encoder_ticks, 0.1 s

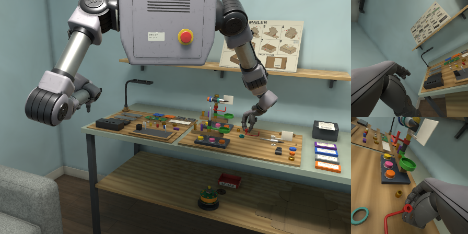R joints 31 31 36 64 -54 -60, 523 -510 808, -4 9 -99, 94 34 0, 17, tips 15 30 124, 22 62 126, 5 62 125, -11 40 59, -27 37 54. L joints -44 21 136 -17 -27 34, 339 310 1030, 50 0 -86, -86 0 -50, 96, tips 15 12 123, 26 -105 124, 5 -106 125, -16 -106 122, -40 -102 103. Torso joints 651. Base. Camera -1011 89 1377, 95 -12 -30, -12 -99 2
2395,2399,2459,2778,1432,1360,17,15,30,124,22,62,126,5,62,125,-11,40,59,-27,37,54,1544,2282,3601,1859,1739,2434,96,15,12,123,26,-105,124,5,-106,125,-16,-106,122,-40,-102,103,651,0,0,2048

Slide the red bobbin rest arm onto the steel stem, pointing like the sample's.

2379,2403,2494,2773,1425,1384,2,16,44,120,21,55,123,5,54,122,-11,40,58,-27,38,53,1543,2282,3601,1859,1739,2434,96,15,12,123,26,-105,124,5,-106,125,-16,-106,122,-40,-102,103,651,0,0,2048
